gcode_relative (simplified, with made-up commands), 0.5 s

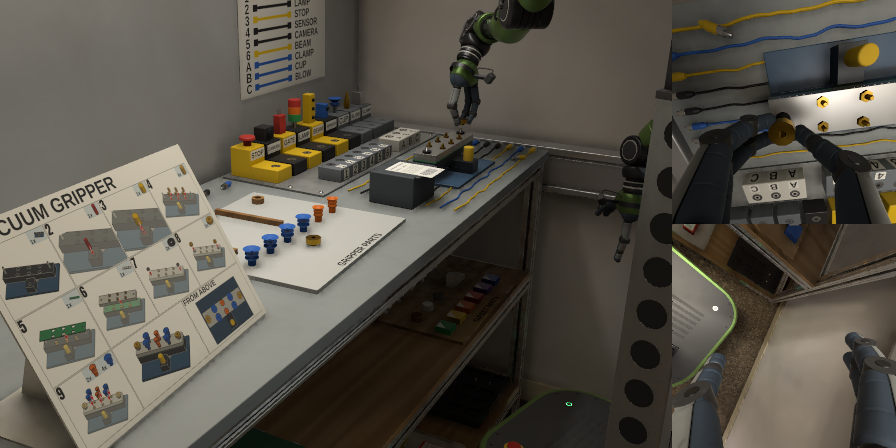R 147 -237 720, 44 -24 -87, 64 -60 49, 126, tips 0 -75 146, 12 74 147, -12 74 147. L 527 -95 977, 0 0 -100, -2 100 0, 19, tips 0 18 145, 12 -17 147, -12 -19 147. Base. Camera -655 1587 1440, 65 -67 -35, -71 -70 1

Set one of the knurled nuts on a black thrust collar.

T2 G91 G1 X-0.9 Y0.4 Z-0.1 A0.3 B0.0 C0.1 S4.4
